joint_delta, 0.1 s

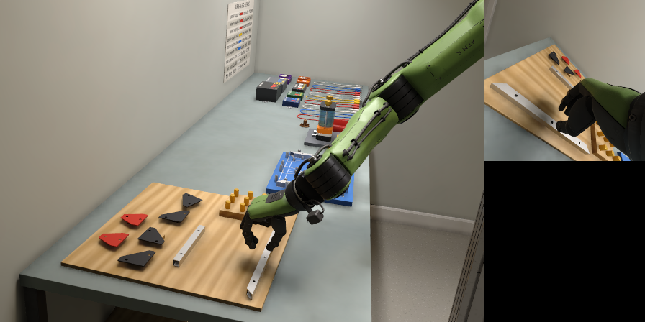R joints -1 42 67 -75 82, 320 -606 53, -21 -8 -97, 4 -100 7, 20, tips 15 30 124, 24 65 126, 6 64 125, -10 41 66. Torso joints 907. Base. Camera 1215 -389 592, -89 -27 -36, -32 95 7

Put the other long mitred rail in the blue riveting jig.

R502497495505497501t500500500i501500500m500500500r500500499 B500500500
